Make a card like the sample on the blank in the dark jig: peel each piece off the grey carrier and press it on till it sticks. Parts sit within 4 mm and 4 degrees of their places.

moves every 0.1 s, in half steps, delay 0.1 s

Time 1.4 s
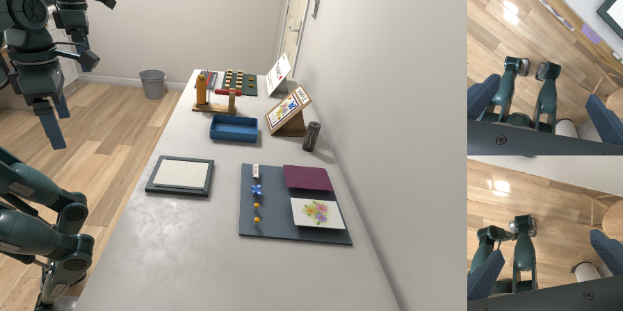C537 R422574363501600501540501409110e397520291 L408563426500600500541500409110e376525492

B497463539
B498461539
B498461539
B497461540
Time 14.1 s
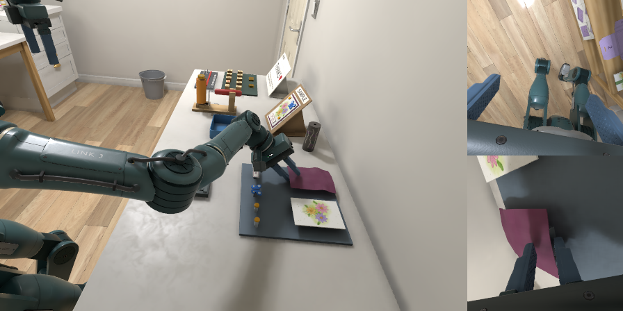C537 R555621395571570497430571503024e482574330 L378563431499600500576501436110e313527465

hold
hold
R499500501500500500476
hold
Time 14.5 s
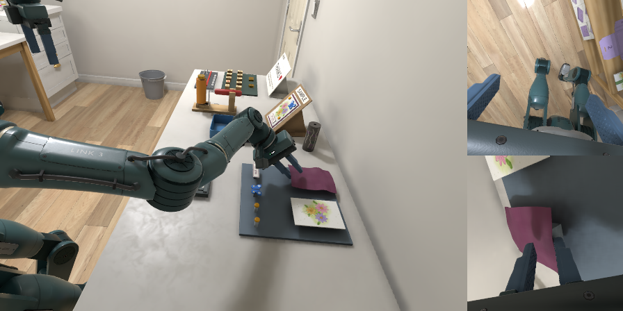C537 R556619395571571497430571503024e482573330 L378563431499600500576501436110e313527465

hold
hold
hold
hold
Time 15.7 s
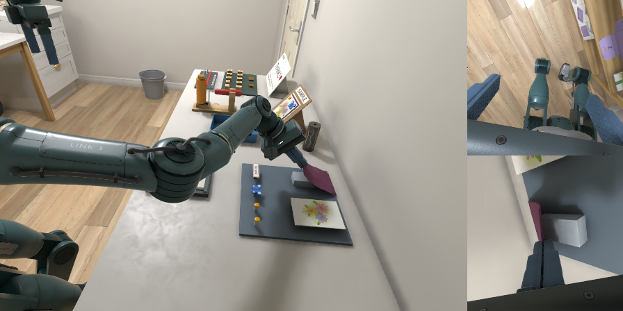C537 R561609395571571497429571503000e483568332 L378563431499600500576501436110e313527465

R520434499
R511424499
R500422500
R470434500
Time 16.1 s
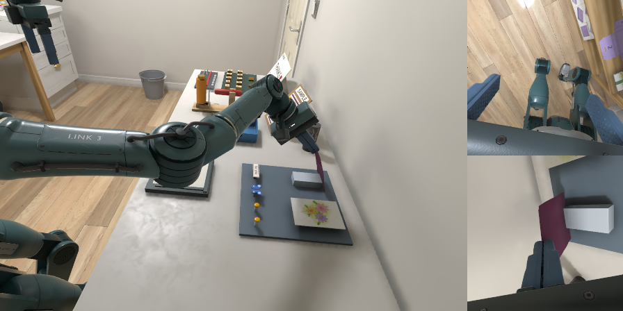C537 R565595395571571497429571503000e484562334 L378563431499600500576501436110e313527465

R439456499
R415480500
R401498500500502500500
R394508499
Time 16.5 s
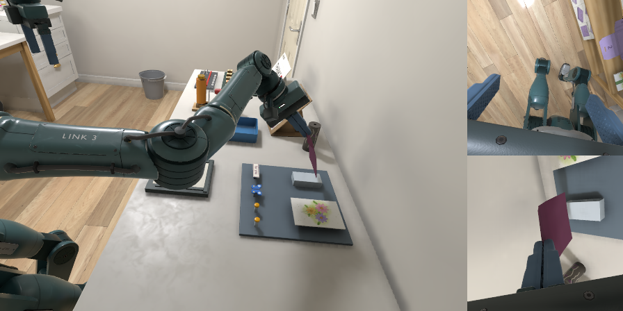C537 R553585395571571497430571502000e485559328 L378563431499600500576501436110e313527465

R392508501
R392506501
R392508501e502486491
R392508501e504466498
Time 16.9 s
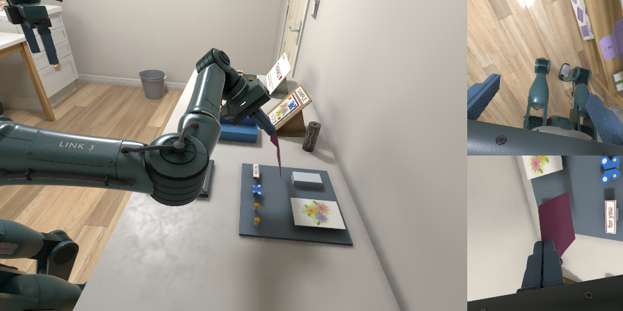C537 R531586395571570497430571503000e486562323 L378563431499600500576501436110e313527465

R391506500e503458508
R391506500e502460513
R392508501500500503500e500458524
R395508501e496454534 Le500502500
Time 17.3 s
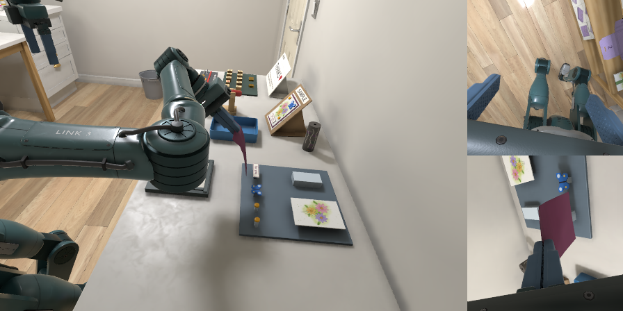C537 R508587395571570497430571503000e486554324 L378563431499600500576501436110e313527465

R399508499e493452542
R419504501e491460540
R443504501e493470529
R472504499e494484519
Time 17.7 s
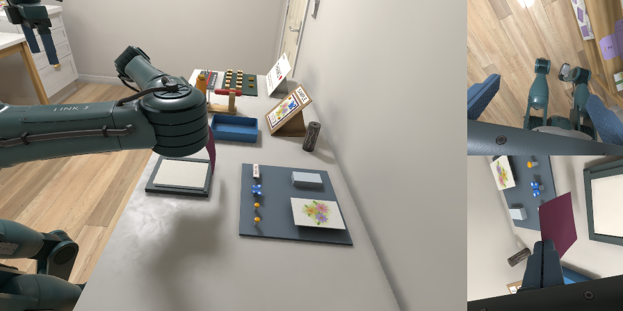C537 R487588395571570497430571503000e485545331 L378563431499600500576501436110e313527465

R490502499e499494504
hold
hold
R493516499e499496504
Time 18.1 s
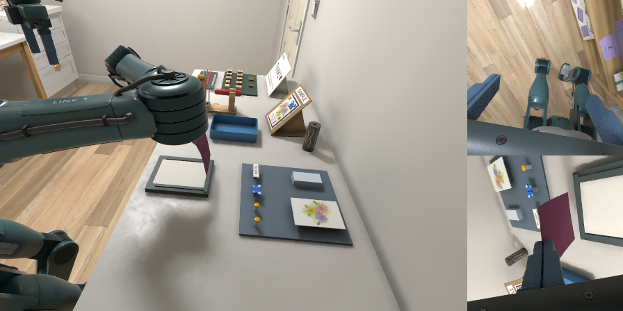C537 R484588395571571497429571503000e484543333 L378563431499600500576501436110e313528465

R483536498e495490514
R473546497500502500500e493484523
R467546498e488484535
R460544500e485478541
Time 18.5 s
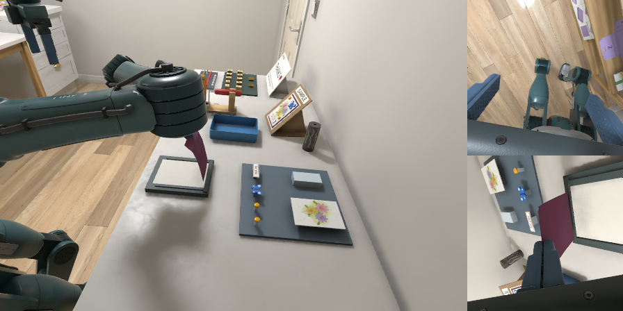C537 R481594395571571496430571503000e483541336 L378563431499600500576501436110e313528465

R455542500e483476544
R455542500e483494544
R456542501e483506546
R463544502e483504544
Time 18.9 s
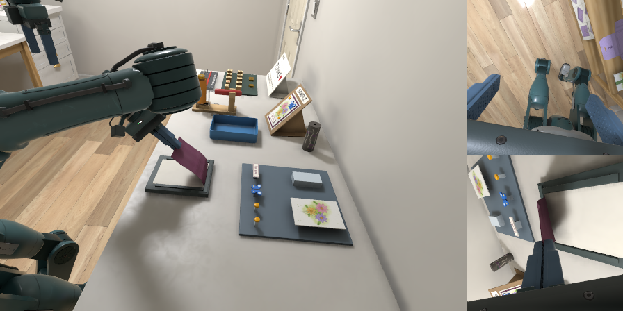C537 R471603395571570496430571504000e480537346 L378563431499600500577501436110e313528465

R469544502e484512539
R473542500e486520531
R479538500
R483534501
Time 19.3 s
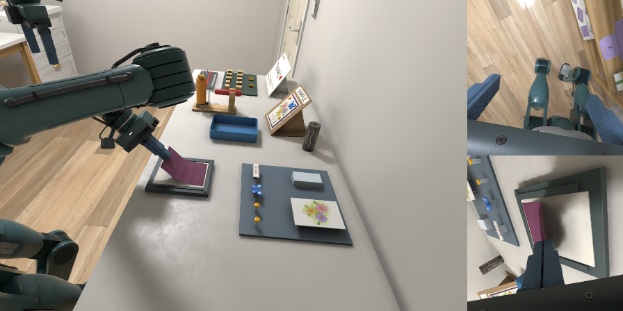C537 R464613395571570496430571504000e476540354 L378563431499600500577501436110e313527465

R487528502
R492526501
R493522499
R496514499
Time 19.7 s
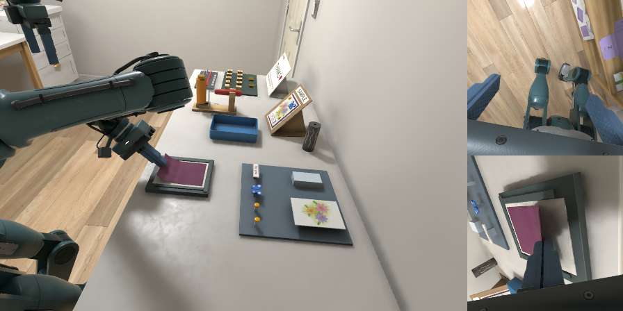C537 R462619396571570496430571504000e475545358 L378563431499600500576501436110e313528465

hold
hold
hold
R500500500501500501512
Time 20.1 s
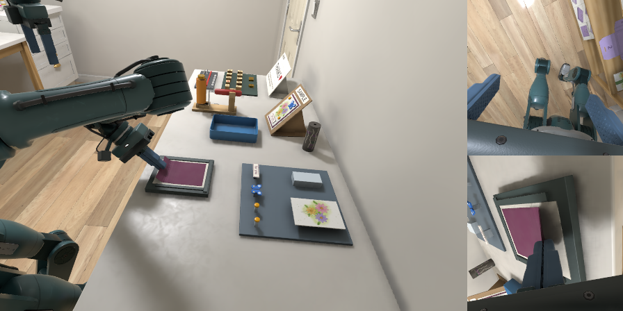C537 R461621395571570496430571503000e474546359 L378563431499600500576501436110e313528465

hold
hold
hold
R494498500
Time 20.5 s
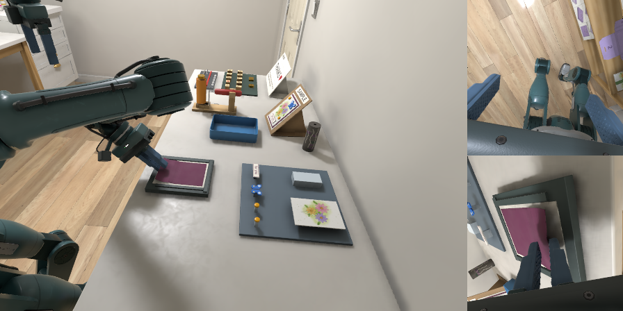C537 R461621395571571497429571504012e475546358 L378563431499600500576501436110e313528465

R486494501
R477488501
R477482501
R486478501497496500500
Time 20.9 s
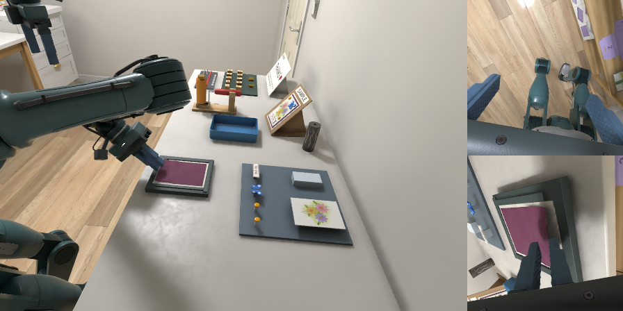C537 R458620396570571497429571504012e474546360 L378563431499600500576501436110e313528465

R497480503495490503500
R503486503491478510500
R503494503485464516500
R506500502481454521500
